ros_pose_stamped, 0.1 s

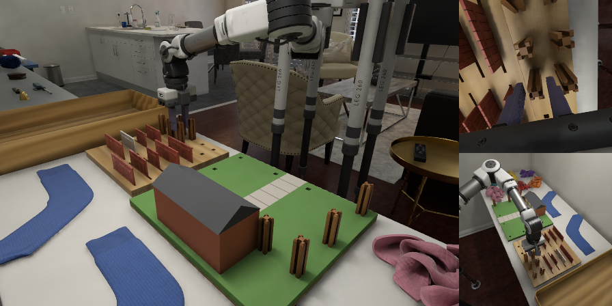R 597 -221 82, 0 -1 -100, -100 9 0, 32. Base. Camera 1141 483 406, -67 -60 -43, -67 74 0
pose: {position: {x: 0.5969, y: -0.2209, z: 0.0825}, orientation: {x: 0.676, y: -0.737, z: 0.003, w: 0.001}}
gripper: {position: 0.0321}
base: {forward: 0.0000, left: 0.0000, turn_left: 0.000}

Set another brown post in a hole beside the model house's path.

pose: {position: {x: 0.5972, y: -0.2206, z: 0.0822}, orientation: {x: 0.676, y: -0.737, z: 0.003, w: 0.001}}
gripper: {position: 0.0001}
